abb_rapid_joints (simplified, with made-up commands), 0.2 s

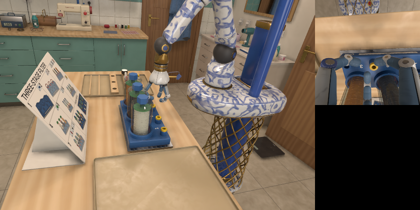R joints -30 23 -20 126 14 33 -57, 416 78 87, 0 0 -100, 55 84 0, 34, tips 0 -25 132, 22 12 133, -21 12 133. Torso joints 592. Base. Camera 694 920 552, -28 -83 -49, -96 27 9
MoveAbsJ [-29.6,22.8,-19.7,125.8,13.9,33.1,-57.1], v10, fine, tool0;
g_MoveTo 33.6;
Set_thumb [0.0,-24.7,132.2];
Set_index [21.8,12.4,132.9];
Set_middle [-21.4,12.0,132.7];
Set_torso [591.8];
Set_base [0.0,0.0,0.0];

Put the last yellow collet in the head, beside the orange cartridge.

MoveAbsJ [-23.1,20.8,-21.0,129.8,14.9,31.6,-61.1], v300, fine, tool0;
g_MoveTo 32.9;
Set_index [21.7,12.3,132.9];
Set_middle [-21.4,12.0,132.8];
Set_base [0.0,-0.2,0.0];
